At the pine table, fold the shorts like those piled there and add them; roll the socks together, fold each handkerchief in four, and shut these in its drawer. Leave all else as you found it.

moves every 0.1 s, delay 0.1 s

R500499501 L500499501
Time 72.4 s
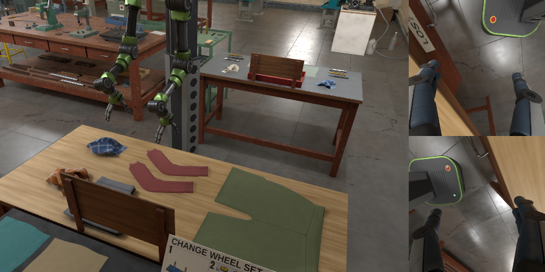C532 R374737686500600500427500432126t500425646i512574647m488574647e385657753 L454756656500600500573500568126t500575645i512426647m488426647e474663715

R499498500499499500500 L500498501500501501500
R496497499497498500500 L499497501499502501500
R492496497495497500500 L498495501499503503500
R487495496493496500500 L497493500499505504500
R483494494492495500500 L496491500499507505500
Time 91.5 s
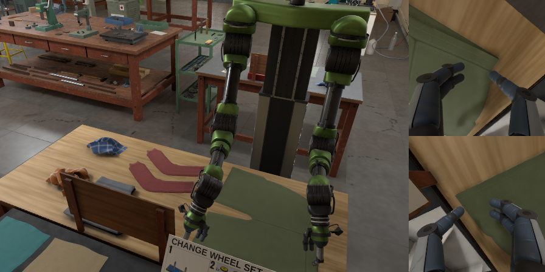C532 R500739447500600500567500574045t500468646i512530647m488530647e530669544 L607739435500600500505500400044t500531645i512470647m488470647e635687535

R500519502e499519498 L500519501e499520498
R500521501e499521498 L500521501e499522498
R500517501e499517498 L500517501e499518498
hold
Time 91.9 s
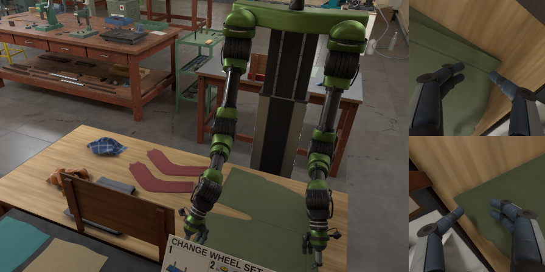C532 R500745447500600500567500574045t500468646i512530647m488530647e530676544 L607746435500600500505500400044t500531645i512470647m488470647e635695535

hold
hold
R500501500 L499500500
R499502498500500499500 L498501497
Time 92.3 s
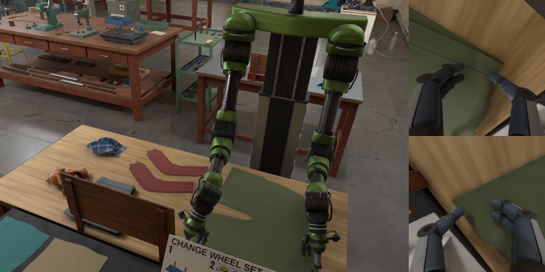C532 R500747447500600500567500574045t500468646i512530647m488530647e530677544 L607747435500600500505500400044t500531645i512470647m488470647e635695535

R498504495 L497503494501500500500
R497505494 L497505493
R498507495500500499500 L497507495
R499508498 L498508496
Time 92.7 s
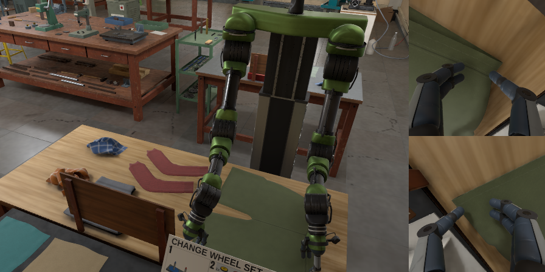C532 R499749445501600500567499574045t500468646i512530647m488530647e529674540 L606749433500600501505501400044t500531645i512470647m488470647e634694532

R499509500 L499510499
R500509501 L499510500
R500508502500500500500 L500509501
R500506501 L500507501
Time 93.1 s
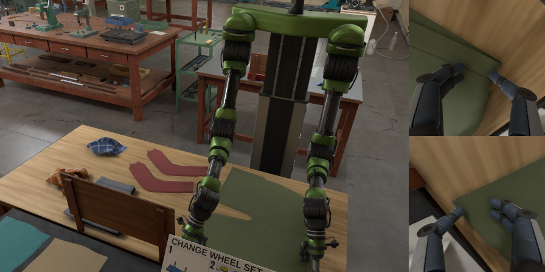C532 R499752444501600501567499574045t500468646i512530647m488530647e528672539 L605752432500600501505501400044t500531645i512470647m488470647e633694531

hold
hold
hold
Lt500501501
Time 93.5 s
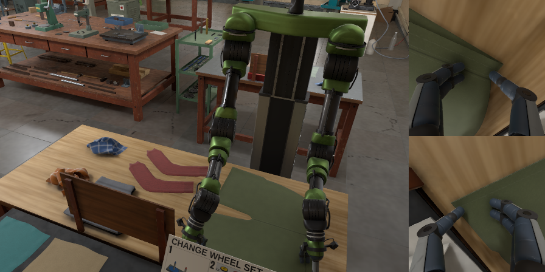C532 R499753444501600501567499574045t500468646i512531647m488531647e528671538 L605753432500600501505501400044t500531645i512470646m488470647e633694531

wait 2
R501501503t500505500i500495500m500495500 L500501502t500495500i500505500m500505500
R502501503 L500501504
R503501504t500505500i500495500m500495500 L500502505t500494500m500505500
R503501504t500505500i500495500m500495500 L500502505t500494500i500505500m500505500
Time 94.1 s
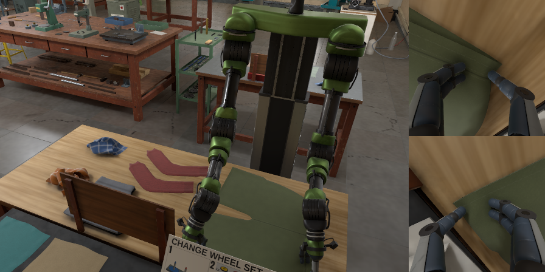C532 R500753445501600501567498574038t500473646i512528647m488528647e528672538 L605753433500600501505501400037t500528646i512473646m488473647e633694532

R502501504t500505500i500495500m500495500 L500502504t500495500i500505500m500505500
R502501504t500505500i500495500m500495500 L500502505t500494500m500505500
R502501504t500505500i500495500m500495500 L500502505t500494500i500505500m500505500
R503501504t500505500i500495500m500495500 L500502505t500494500m500506500
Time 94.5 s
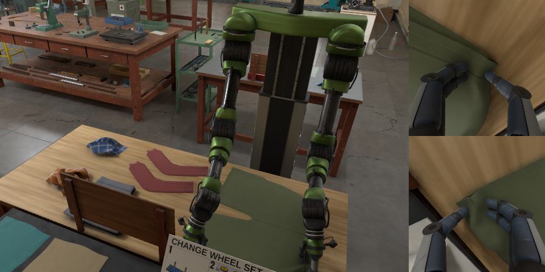C532 R500753446502600501567498574028t500478646i512523646m488523647e529673540 L605753434500600501504501400027t500522646i512477646m488478647e634695533

R503501504t500505500i500495500m500495500 L500502505t500494500i500504500m500506500
R502501504t500505500i500495500m500495500 L500502505t500494500i500504501m500506500
R502501504t500506500i500496500m500495500 L500502505t500494500i500504501m500506500
R502501504t500506500i500495500m500495500 L501502505t500494499i500505500m500506499
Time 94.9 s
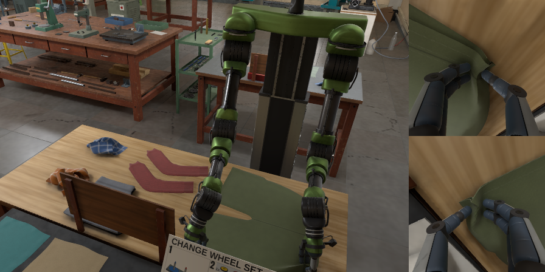C532 R501753447502600501567498574017t500484646i512518646m488518647e529675541 L605753435500600501504501400016t500515646i512482647m488483647e634695534

R502501503t500506500m500495500 L501502505t500494500i500505500m500507500
R502501503t500506500i500496500m500495500 L500502504t500494500i500505500
Rt500506500i500495500m500495500 L500502503t500495500i500505500m500506499
Rt500506499m500495500 Lt500494500i500505500m500507499
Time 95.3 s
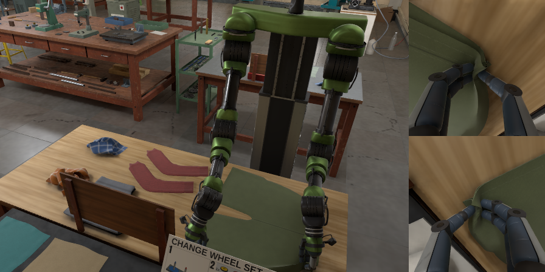C532 R502753447502600501567499574007t500490646i512514647m488514647e530676542 L605753437500600501505501400006t500510646i512486647m488487647e634695535

Rt500507499i500495500m500494500 Lt500494500i500505500m500507499
R500502502i500495500m500494500 Lt500499499i500506499m500507499
Rt500504499i500494499m500496499 Li500507499m500502499
Rt500501499i500493499m500498499 Lt500496498i500503499m500504498
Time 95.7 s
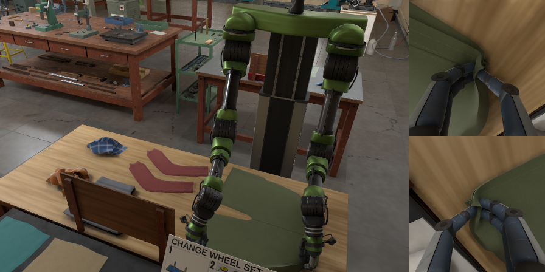C532 R502753448502600501567499574003t500492647i512512647m488512648e530676542 L605753437500600501505501400003t500510646i512489647m488489648e634695535

Rt500508496i500494497m500493497 Lt500485494i500510496m500511495
Rt500519491i500486494m500485494 Lt500475487i500517492m500519491
Rt500528483i500479489m500477489 Lt500469481i500524488m500525487
Rt500530481i500476489m500475488 L501502501i500523488
Rt500529481
Ri500477489 Lt500472482
hold
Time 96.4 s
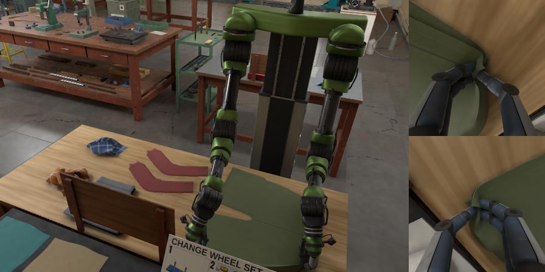C532 R502753447502600501567498574000t500494646i512511646m488511647e530676542 L605753437500600501505501400000t500506645i512490646m488491647e634695535

R500499502 L501500501
R500495503 L502498502
R501489504 L502494503
R502482506 L502490504
R503475509 L503486506
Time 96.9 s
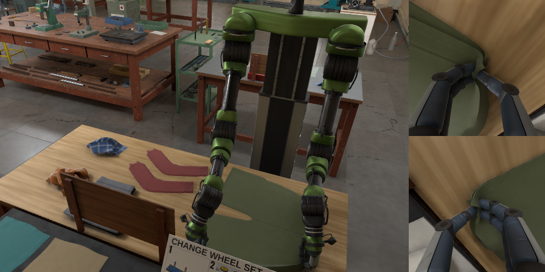C532 R502751448501600501567498574000t500494646i512511646m488511647e530678545 L605752437500600501505501400000t500506645i512490646m488491647e634696536

R504469511 L503483507
R505466515 L504480509
R506463519 L504479511
R508463522 L505478513
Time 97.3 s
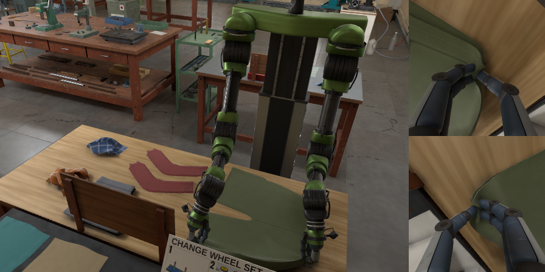C532 R504739453501600500567499574000t500494646i512511646m488511647e532683551 L606745440500600501505501400000t500506645i512490646m488491647e635697538

R509462524 L505478514
R510463526 L505479515
R510464527 L506480516501500500500
R510466528 L506480516
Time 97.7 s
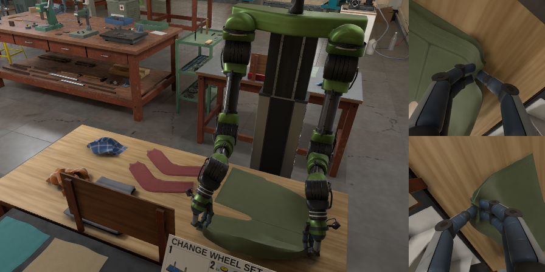C532 R507726461501600500567499574000t500494646i512511646m488511647e534688558 L608738445500600501505501400000t500506645i512490646m488491647e637698542

R510467529 L506480517
R511467530 L506481517
R511467530 L507481518
R511467531 L507481518
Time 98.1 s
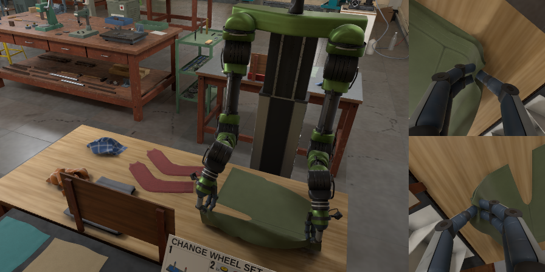C532 R511715471501600500567499574000t500494646i512511646m488511647e536691564 L610732450500600501505501400000t500506645i512490646m488491647e638699546

R511468531 L507481518
R512469532 L507482518
R512471532 L507483519
R512472534 L507484520
